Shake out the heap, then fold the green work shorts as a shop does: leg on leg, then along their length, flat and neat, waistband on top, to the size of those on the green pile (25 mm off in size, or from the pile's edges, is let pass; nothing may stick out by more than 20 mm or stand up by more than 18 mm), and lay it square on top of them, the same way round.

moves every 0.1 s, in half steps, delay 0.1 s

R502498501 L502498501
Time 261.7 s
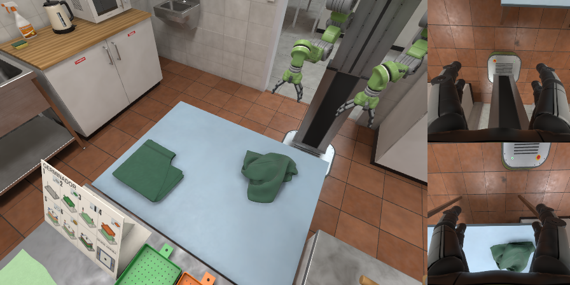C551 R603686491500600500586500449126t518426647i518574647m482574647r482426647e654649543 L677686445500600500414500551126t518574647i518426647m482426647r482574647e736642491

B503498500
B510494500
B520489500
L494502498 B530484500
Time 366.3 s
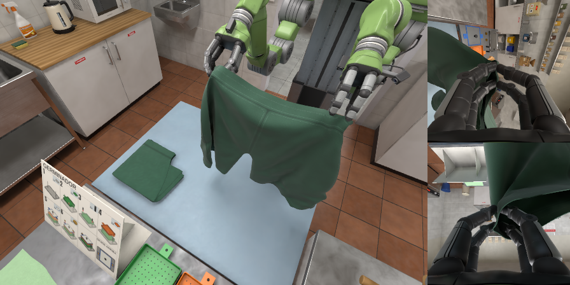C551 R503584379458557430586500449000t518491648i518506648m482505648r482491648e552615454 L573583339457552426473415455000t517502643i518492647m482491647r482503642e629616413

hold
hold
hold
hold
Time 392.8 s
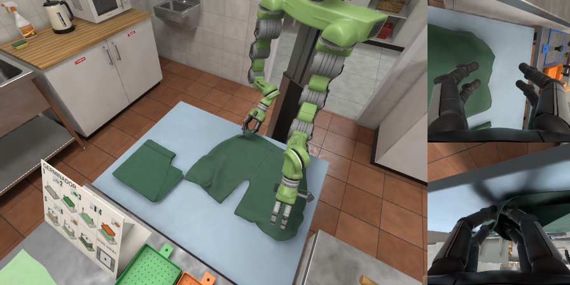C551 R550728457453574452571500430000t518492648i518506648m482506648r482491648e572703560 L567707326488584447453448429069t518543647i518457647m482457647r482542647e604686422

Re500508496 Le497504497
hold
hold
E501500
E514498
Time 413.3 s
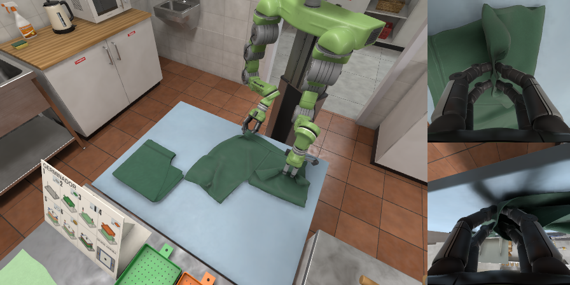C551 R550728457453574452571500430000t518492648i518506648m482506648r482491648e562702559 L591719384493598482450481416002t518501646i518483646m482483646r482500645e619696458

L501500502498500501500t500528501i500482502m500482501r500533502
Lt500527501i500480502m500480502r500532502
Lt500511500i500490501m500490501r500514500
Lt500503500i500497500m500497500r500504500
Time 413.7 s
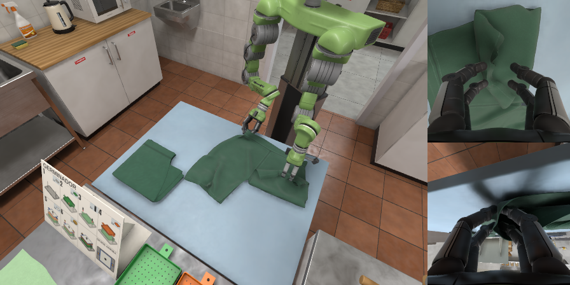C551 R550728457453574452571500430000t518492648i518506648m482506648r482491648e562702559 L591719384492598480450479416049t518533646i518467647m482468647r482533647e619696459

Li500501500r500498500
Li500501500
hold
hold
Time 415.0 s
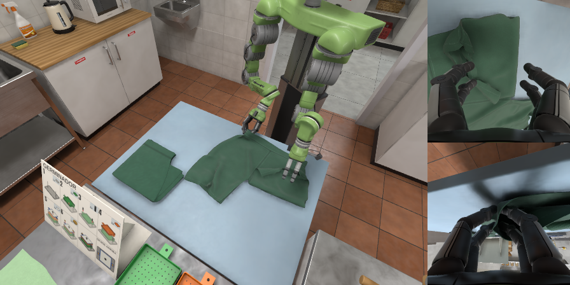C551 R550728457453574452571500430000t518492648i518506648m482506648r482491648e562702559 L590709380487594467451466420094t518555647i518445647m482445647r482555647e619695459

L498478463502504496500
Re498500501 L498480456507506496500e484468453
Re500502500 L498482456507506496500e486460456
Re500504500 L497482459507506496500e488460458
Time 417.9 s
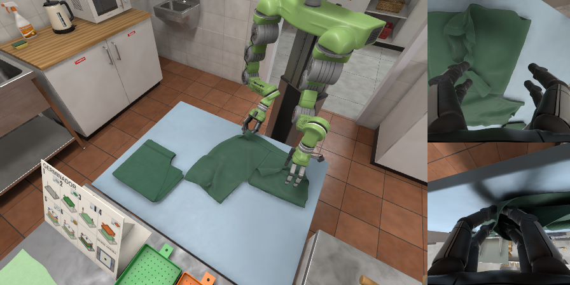C551 R550728457453574452571500430000t518492648i518506648m482506648r482491648e562703558 L590710378484597481475478406115t518566647i518435647m482434647r482566647e617690452

Lt500508500i500489499m500489499r500511499
Lt500506499i500494499m500494499
hold
Lr500501500
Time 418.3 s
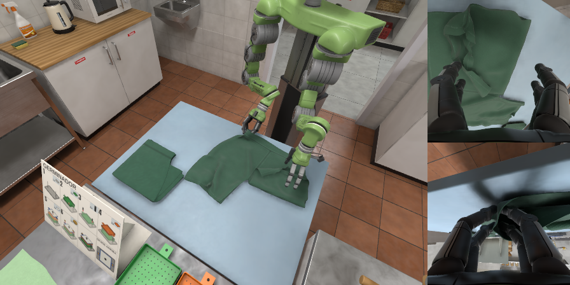C551 R550728457453574452571500430000t518492648i518506648m482506648r482491648e562703558 L590709378484597481475478406126t518573646i518426646m482426646r482574646e617690452

hold
L505502504502502499500t500492500i500506500m500506500r500494500
L512510507505506497500t500487500i500512500m500512500r500488500
L518514510507508496500t500488500i500512500m500512500r500488500e500498504
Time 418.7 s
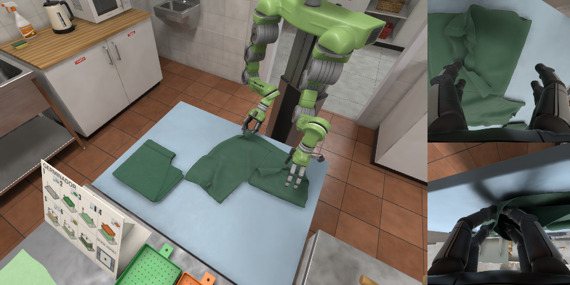C551 R550728457453574452571500430000t518492648i518506648m482506648r482491648e562703558 L591710379485597483473480406118t518566647i518432647m482432647r482568647e617689452

L519516511508510497500t500492500i500511500m500511500r500489500e500500504
L518514510507510496500t500494500i500512500m500512500r500489500
L518516510507510496500i500512500m500512500r500488500
L519516511507510496500t500495500i500512500m500511500r500489500
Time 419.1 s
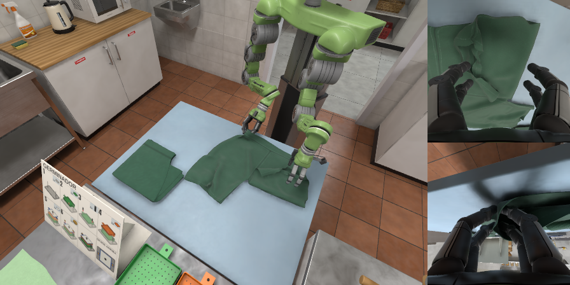C551 R550728457453574452571500430000t518492648i518506648m482506648r482491648e562703558 L595714381487599490466486407093t518557647i518447647m482447647r482554647e617689454

L519514511507510496500t500494500i500512500m500512500r500489500
L519514511507510496500t500492500i500512500m500512500r500488500
L518516510507510496500t500492500i500512500m500512500r500488500
L516514511505508497500t500491500i500512500m500512500r500488500
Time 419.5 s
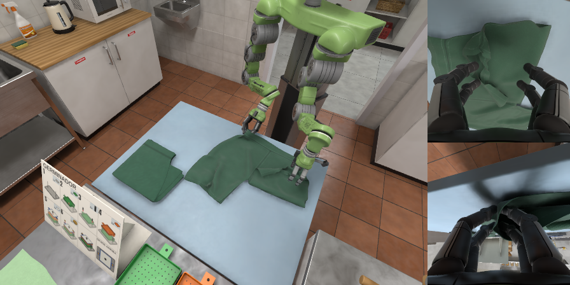C551 R550728457453574452571500430000t518492648i518506648m482506648r482491648e562703558 L599717383489599496458491410071t518548647i518461647m482460647r482540647e617687455

L515512512505506497500t500491500i500512500m500512500r500488500
L512510511504504500500t500491500i500512500m500512500r500488500
L512512511504504500500t500489500i500512500m500512500r500488500
L512512511504504500500t500488500i500505500m500505500r500494500
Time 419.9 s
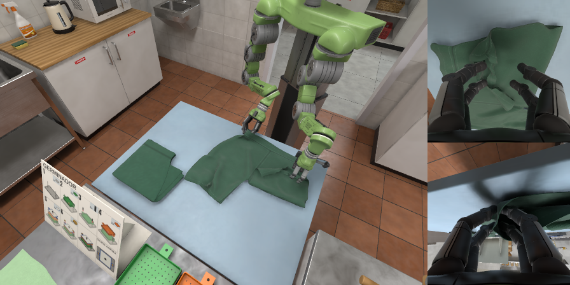C551 R550728457453574452571500430000t518492648i518506648m482506648r482491648e562703558 L602720386490599500455495411046t518537647i518475647m482474647r482526647e617686457

L512510511504506500500t500488500i500505500m500506500r500494500e499490510
Re499494503 L512510511504506500500t500488500i500503500e500486512
Re500500500 L513512513504504500500t500497499i500508498m500508498r500492498e500488512
L512512511504504500500t500488496i500521492m500521492r500479492
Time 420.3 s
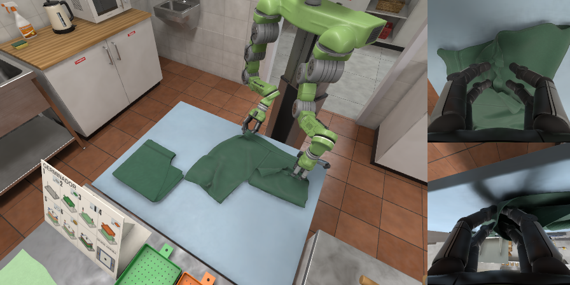C551 R550728457453574452571500430000t518492648i518506648m482506648r482491648e562702559 L604723388490599504451499413025t518524646i518482646m482482646r482518646e617684459

L510510512506504501500t500497500i500499500m500499500r500499500
L508506509503504501500t500491498i500508497m500508497r500492497
Lt500502502i500489504m500489504r500511504
hold
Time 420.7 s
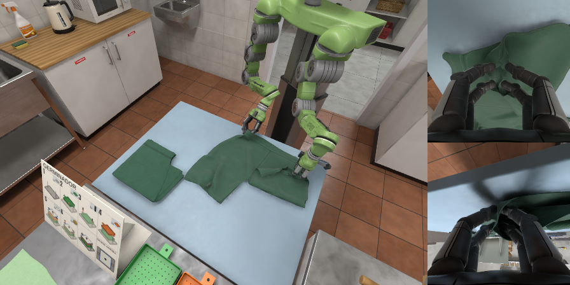C551 R550728457453574452571500430000t518492648i518506648m482506648r482491648e562702558 L606724390489599506449500414012t518516645i518488644m482488644r482512644e617683460

L501500502
hold
hold
hold
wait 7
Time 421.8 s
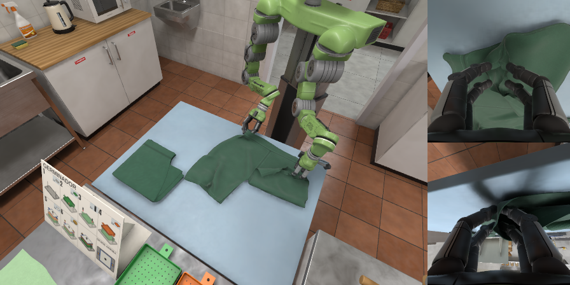C551 R550728457453574452571500430000t518492648i518506648m482506648r482491648e562702559 L606725390490599506449500414023t518520646i518480647m482480647r482520647e617683460

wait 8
Lm500488501r500512501
Lm500483503r500517503
Lm500483502r500517502
Lm500483501r500517501
Lm500482500r500518500
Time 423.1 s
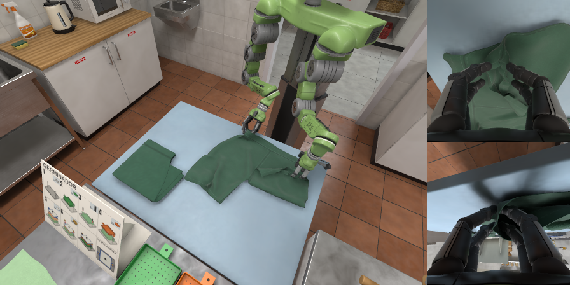C551 R550728457453574452571500430000t518492648i518506648m482506648r482491648e562702559 L606725390490599506449500414023t518520646i518480647m482462649r482538649e617683460

Lm500482499r500518499
Lm500482498r500518498
Lm500485497r500515497
Lm500490498r500510498
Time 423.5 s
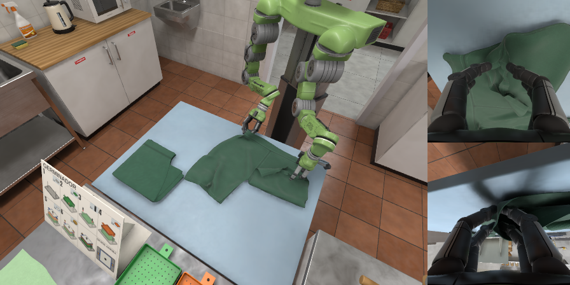C551 R550728457453574452571500430000t518492648i518506648m482506648r482491648e562702559 L606725390490599506449500414023t518520646i518480647m482441648r482559648e617683460

hold
hold
L500504500
L502510499
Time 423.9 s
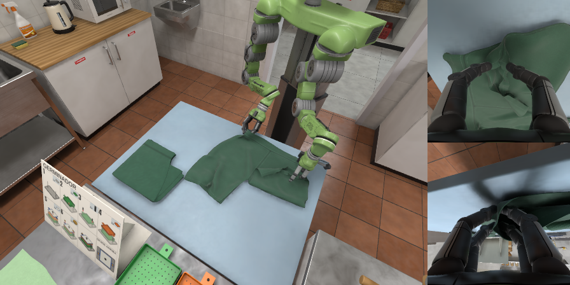C551 R550728457453574452571500430000t518492648i518506648m482506648r482491648e562702559 L606725390490599506449500414023t518520646i518480647m482436647r482564647e617683460

L502512499
L503510501
L503510501
L503512501
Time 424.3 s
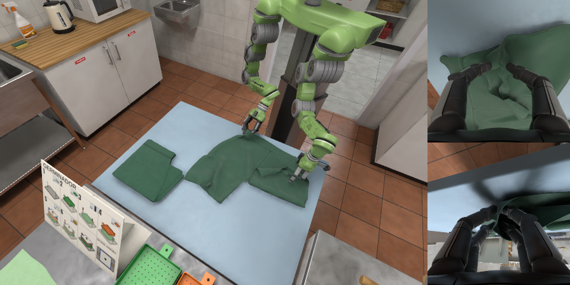C551 R550728457453574452571500430000t518492648i518506648m482506648r482491648e562702559 L606728390490599506449500414023t518520646i518480647m482436647r482564647e617685460

L500512500
L500510500
hold
hold
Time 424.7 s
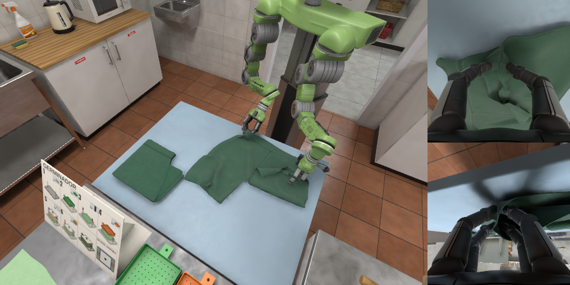C551 R550728457453574452571500430000t518492648i518506648m482506648r482491648e562702559 L606730389490599506449500414023t518520646i518480647m482436647r482564647e617686460

L501500502
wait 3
L500502500
L500504500
hold
hold
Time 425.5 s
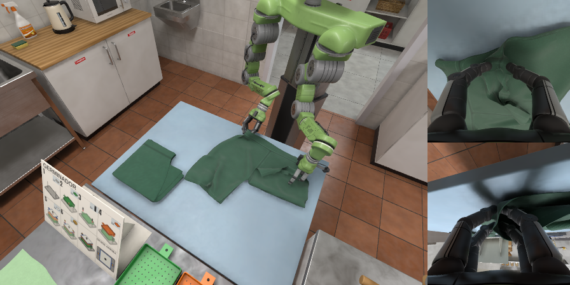C551 R550728457453574452571500430000t518492648i518506648m482506648r482491648e562702559 L607730389490599506449500414023t518520646i518480647m482436647r482564647e617687460

hold
Lt500492500i500509500
hold
hold
hold
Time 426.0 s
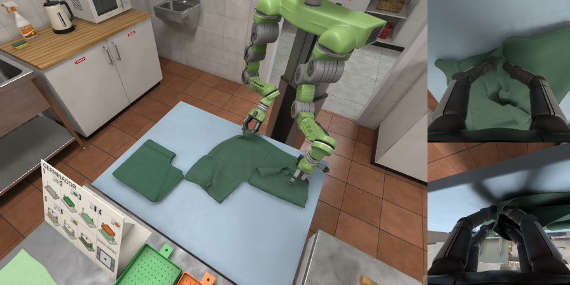C551 R550728457453574452571500430000t518492648i518506648m482506648r482491648e562702559 L606730389490599506449500414009t518513647i518487647m482436647r482564647e617687460

hold
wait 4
L501502502
L501504502
hold
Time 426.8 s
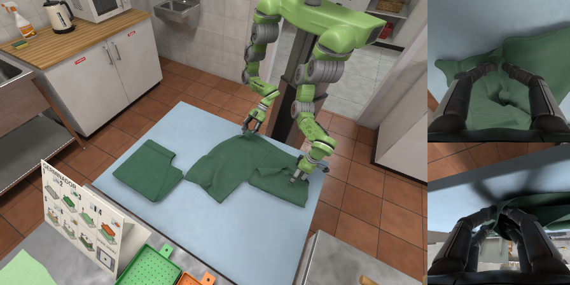C551 R550728457453574452571500430000t518492648i518506648m482506648r482491648e562702559 L607731389490599506449500414007t518512647i518489647m482436647r482564647e617687460

hold
Lt500490497i500509496
Lt500482492i500513494
Li500513494
Li500512494
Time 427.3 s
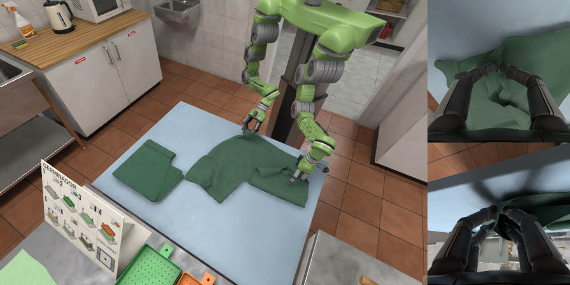C551 R550728457453574452571500430000t518492648i518506648m482506648r482491648e562702559 L607731389490599506449500414000t518506645i518490645m482436647r482564647e617687460

hold
hold
Li500513493
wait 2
Li500514493
Le500512496
Re500502500 Le500524493
Le500522493
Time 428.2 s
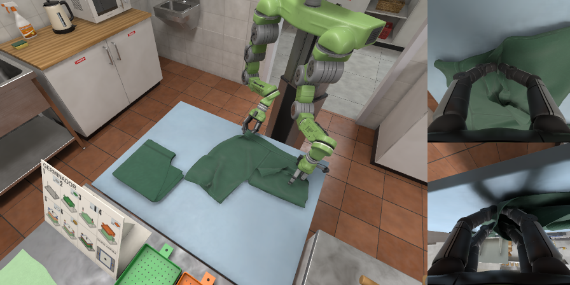C551 R550728457453574452571500430000t518492648i518506648m482506648r482491648e562703558 L607731389490599506449500414000t518506645i518490644m482436647r482564647e617690460

L503494501
L506490501i500515493
L506486501
L507486500
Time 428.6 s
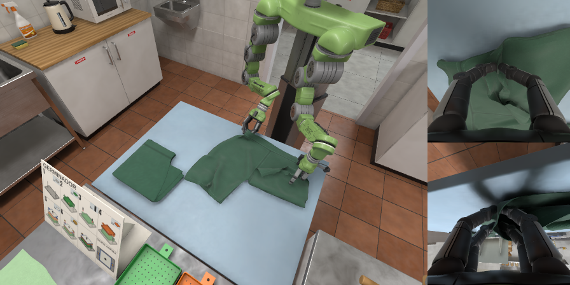C551 R550728457453574452571500430000t518492648i518506648m482506648r482491648e562703558 L608729389490599506449500414000t518506645i518490644m482436647r482564647e617689459

L507486500
L507486500
L510484501498500497500
L514482500495500492500
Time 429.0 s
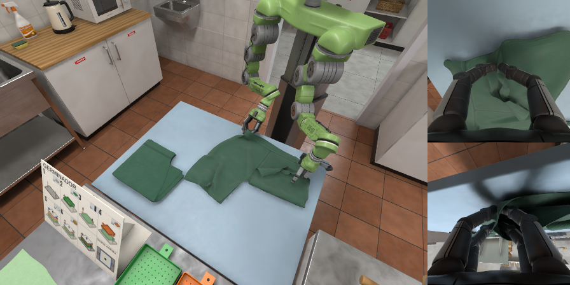C551 R550728457453574452571500430000t518492648i518506648m482506648r482491648e562703558 L609726389490599505449500414000t518506645i518490645m482436647r482564647e617687459

L516482499492500488500
L516484499492500488500
L516484499494500487500
L516484499494500487500
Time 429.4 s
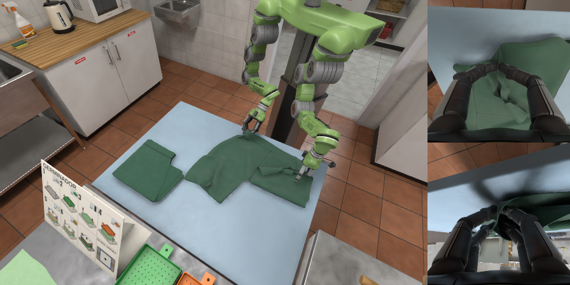C551 R550728457453574452571500430000t518492648i518506648m482506648r482491648e562703558 L613722389499600500449500414000t518506645i518490645m482436647r482564647e617686461

L516484499492500488500
L514484500492500488500
L510488501495500492500
hold
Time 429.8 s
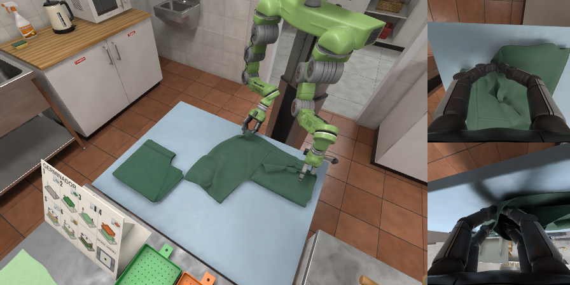C551 R550728457453574452571500430000t518492648i518506648m482506648r482491648e562703558 L616719388507600495449500414000t518506645i518490645m482436647r482564647e617685462

hold
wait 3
L501502502
hold
L500500500
